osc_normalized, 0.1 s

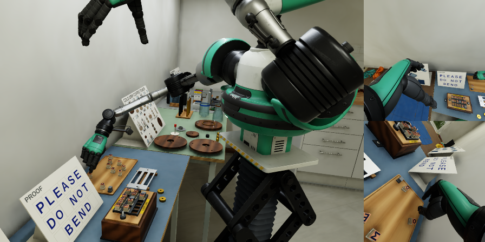R 500 -353 74, 28 -1 -96, 35 93 10, 10, tips 15 29 124, 15 64 125, 6 44 74, -10 40 66, -21 39 60. L 453 83 596, 0 -35 -94, -100 0 0, 96, tips 15 12 123, 21 -106 124, 4 -106 125, -13 -107 122, -28 -104 102. Base. Camera 524 677 611, -34 -89 -31, -94 34 6

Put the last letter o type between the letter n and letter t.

[0.018, -0.071, -0.027, -0.035, -0.019, 0.112, 0.79, 0.000, 0.000, 0.000, 0.000, 0.000, 0.000, 0.000, 0.000, 0.000, 0.000, 0.000, 0.000, 0.000, 0.000, 0.000, 0.000, 0.000, 0.000, 0.000, 0.000, 0.000, -1.00, 0.000, 0.000, 0.000, 0.000, 0.000, 0.000, 0.000, 0.000, 0.000, 0.000, 0.000, 0.000, 0.000, 0.000, 0.000, 0.000, 0.000, 0.000]
